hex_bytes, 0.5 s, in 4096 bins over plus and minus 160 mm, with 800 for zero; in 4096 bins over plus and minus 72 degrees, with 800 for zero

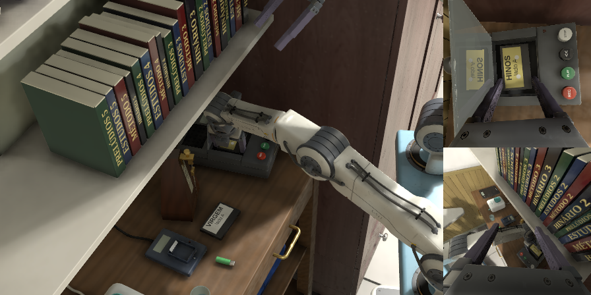R 42 752 1005, -69 64 -33, -43 0 90, 80. L -71 1203 1110, 3 93 37, 95 8 -29, 63. Camera 1257, -6 74 68, 100 8 0

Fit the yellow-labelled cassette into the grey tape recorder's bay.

8008018008008008000008088027CF80D80980405E
